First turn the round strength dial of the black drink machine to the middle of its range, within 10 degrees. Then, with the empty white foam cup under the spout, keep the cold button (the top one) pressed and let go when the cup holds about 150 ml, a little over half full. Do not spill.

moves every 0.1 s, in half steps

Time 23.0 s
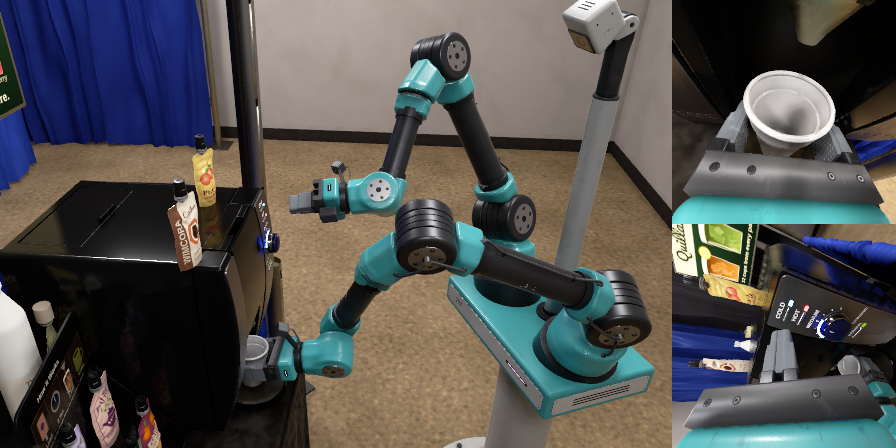C530 R474645529402517510520585549000 L449728496402517513513500599073

hold
hold
R485502505498500500500
R465506509
R447508512500500502500
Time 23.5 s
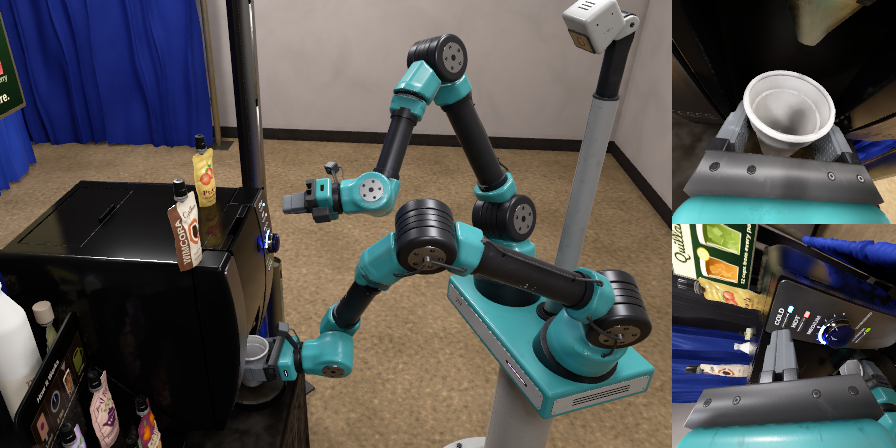C530 R471646530402518510520585548000 L449728496402518513513500599073

R438510512
R445510511
R462506507
R475504503
R483502503
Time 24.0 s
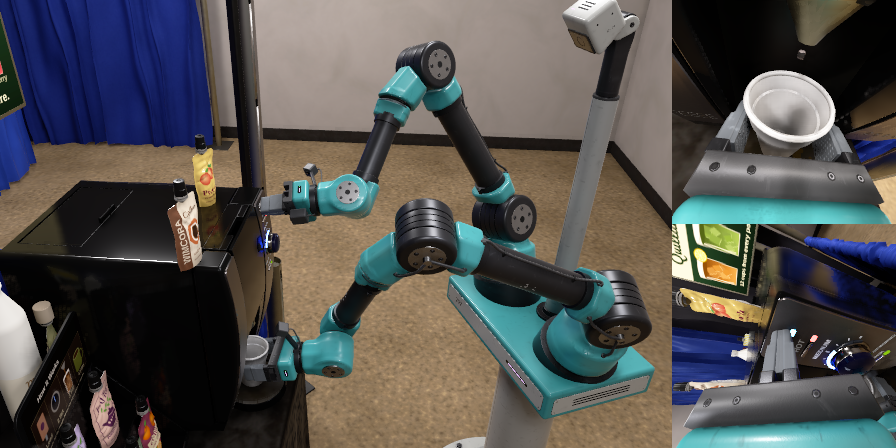C530 R458648533402517510519586548000 L449728496402517513513500599073

R491502502
hold
hold
hold
hold
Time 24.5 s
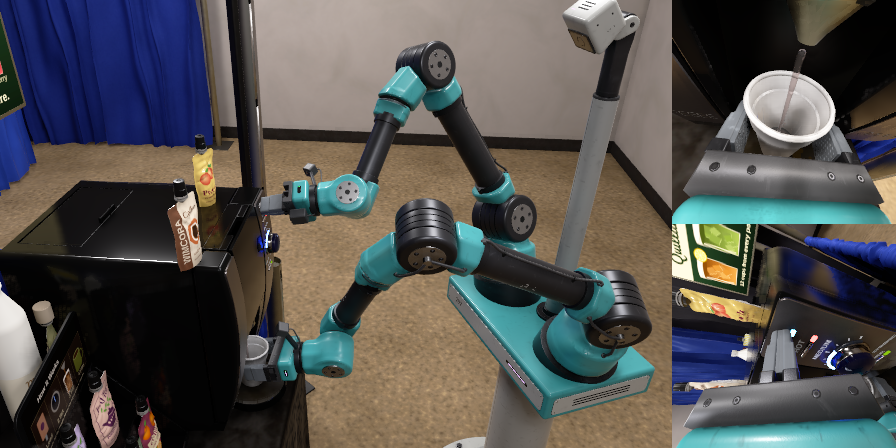C530 R458648533402517510519586548000 L449728496402517513513500599073

hold
hold
hold
hold
hold
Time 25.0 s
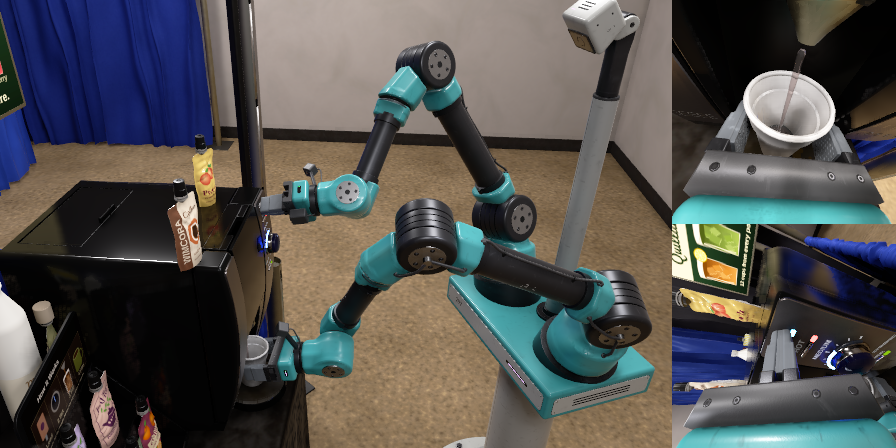C530 R458648533402517510519586548000 L449728496402517513513500599073

hold
hold
hold
hold
hold
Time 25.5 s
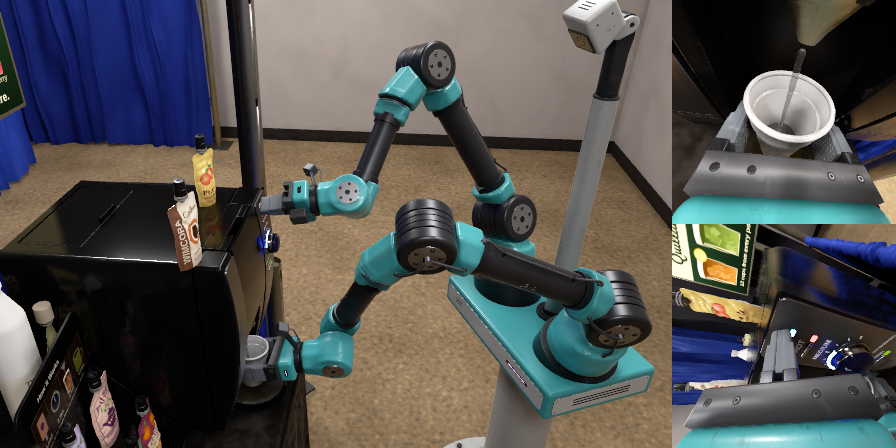C530 R458648533402517510519586548000 L449728496402517513513500599073

hold
hold
hold
hold
hold
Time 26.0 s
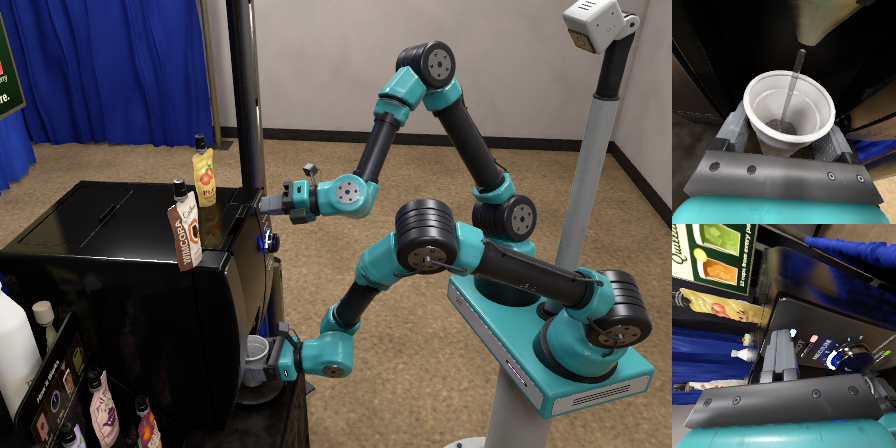C530 R458648533402517510519586548000 L449728496402518513513500599073

hold
hold
hold
hold
hold
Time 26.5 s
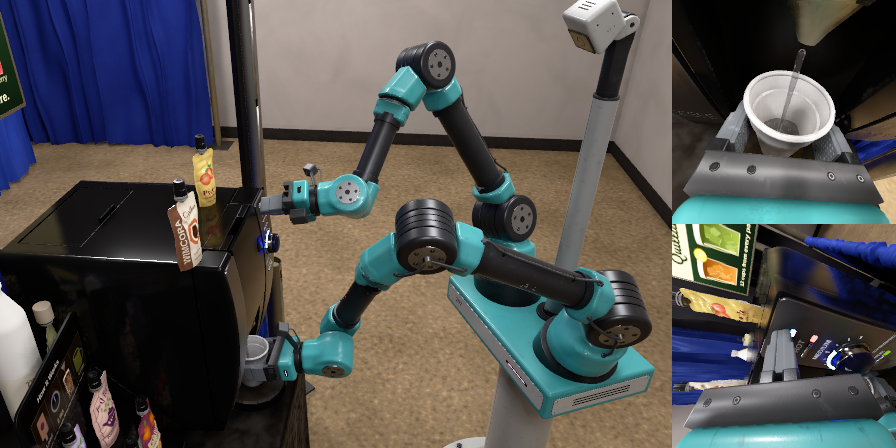C530 R458648533402517510519586548000 L449728496402518513513500599073

hold
hold
hold
hold
hold
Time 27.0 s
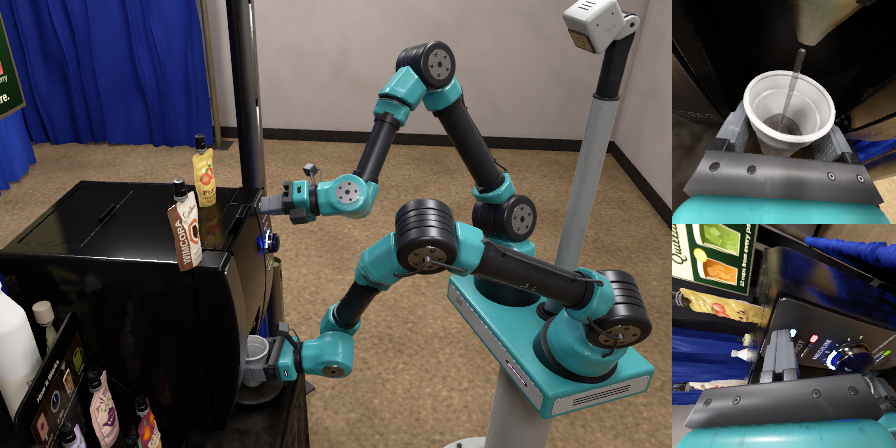C530 R458648533402517510519586548000 L449728496402518513513500599073

hold
hold
hold
hold
hold
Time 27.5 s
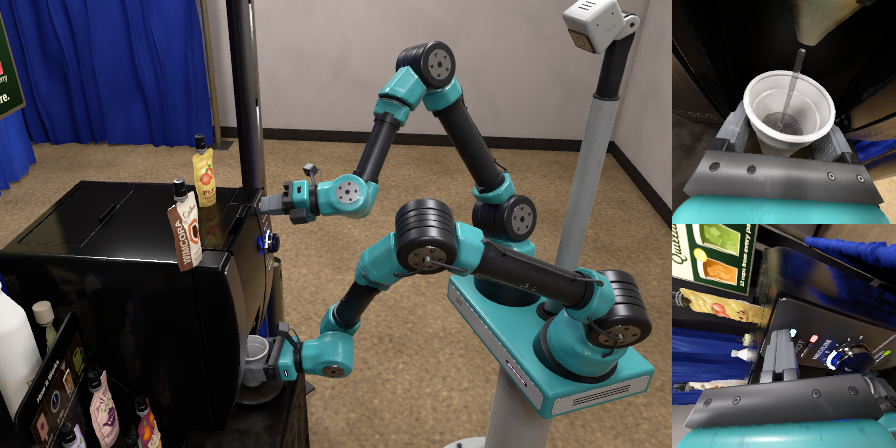C530 R458648533402517510519586548000 L449728496402518513513500599073

hold
hold
hold
hold
hold
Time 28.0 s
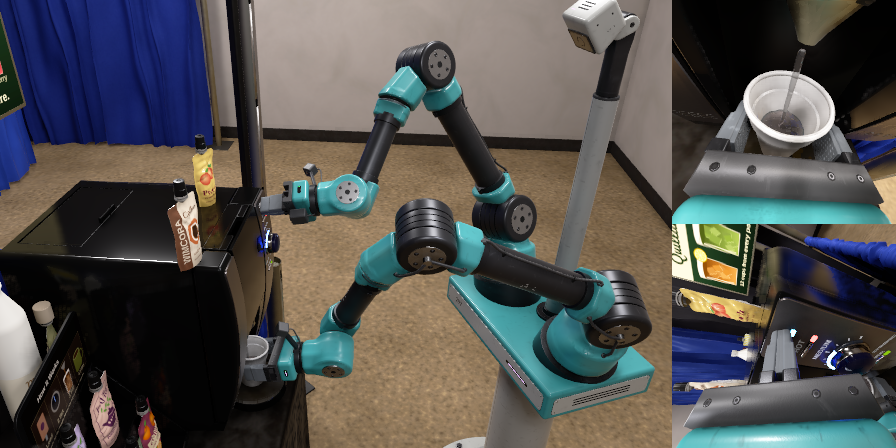C530 R458648533402517510519586548000 L449728496402518513513500599073

hold
hold
hold
hold
hold
